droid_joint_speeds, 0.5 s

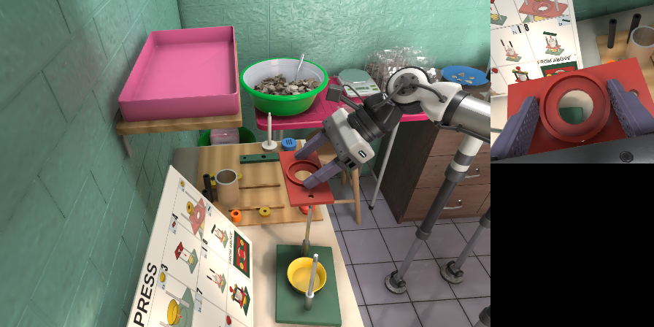R joints -76 101 76 138 114 65 -63, 714 4 249, 73 -12 -68, -15 -99 0, 70. Torso joints 608. Base. Camera 919 443 678, -15 -74 -65, -97 23 -5

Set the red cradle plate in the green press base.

[-0.26, -0.10, 0.02, -0.13, -0.30, -0.25, 0.72, 0.44, 0.000, 0.000, 0.000, 0.000]
